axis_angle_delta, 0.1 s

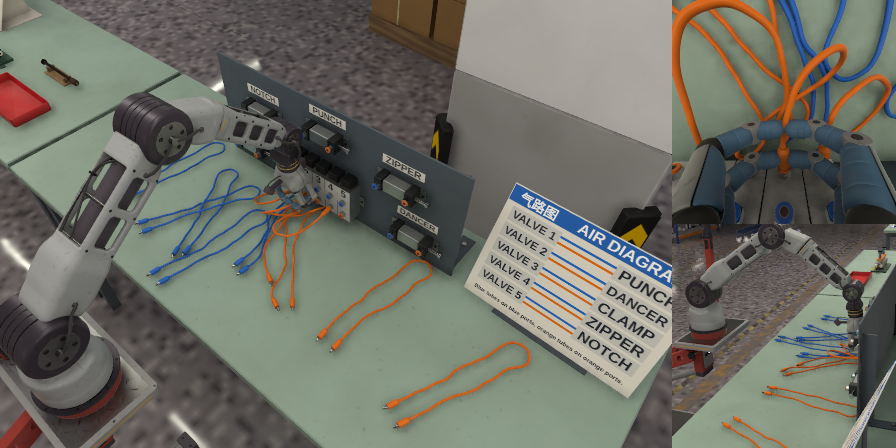R 966 25 48, 10 0 -99, 0 100 0, 0, tips 18 -7 129, 18 9 130, -18 10 131, -18 -12 131. Base. Camera 278 -740 1089, 50 45 -74, 65 -76 -2

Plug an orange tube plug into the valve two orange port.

position: -0.1 0.0 0.0; rotation: -0.30 -0.86 0.42 0.1; thumb: 0.0 0.4 -0.4; index: 0.0 -1.0 -0.7; middle: 0.0 -1.2 -0.9; ring: 0.0 1.4 -0.9
